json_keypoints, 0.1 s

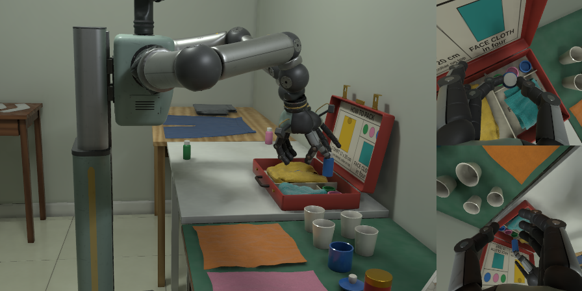R 452 -387 975, 20 21 -96, -70 71 1, 34, tips 0 -27 145, 23 25 147, 0 25 146, -23 25 147. L 632 -182 931, 48 -34 -81, -56 -83 1, 18, tips 0 20 144, 23 -78 145, 0 -15 146, -23 -80 145. Base. Camera -29 -1598 1312, 20 95 -24, 98 -20 3
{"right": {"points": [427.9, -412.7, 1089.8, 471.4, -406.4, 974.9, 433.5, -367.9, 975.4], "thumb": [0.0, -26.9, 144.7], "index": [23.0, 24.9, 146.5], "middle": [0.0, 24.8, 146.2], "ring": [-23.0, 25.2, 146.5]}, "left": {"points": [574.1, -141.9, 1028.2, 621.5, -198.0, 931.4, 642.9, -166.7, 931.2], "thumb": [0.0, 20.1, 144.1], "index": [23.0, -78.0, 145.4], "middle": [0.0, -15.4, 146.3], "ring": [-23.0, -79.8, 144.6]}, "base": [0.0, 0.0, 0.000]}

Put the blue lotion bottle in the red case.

{"right": {"points": [428.0, -412.6, 1089.8, 471.7, -406.5, 974.9, 433.5, -367.5, 975.4], "thumb": [0.0, -27.5, 145.0], "index": [23.0, 25.0, 147.0], "middle": [0.0, 24.7, 146.3], "ring": [-23.0, 25.7, 146.7]}, "left": {"points": [581.0, -177.2, 1021.1, 630.7, -228.8, 924.2, 644.4, -210.2, 924.1], "thumb": [0.0, 8.4, 140.2], "middle": [0.0, 2.7, 139.0], "ring": [-23.0, -79.4, 144.7]}, "base": [0.0, 0.2, 0.000]}
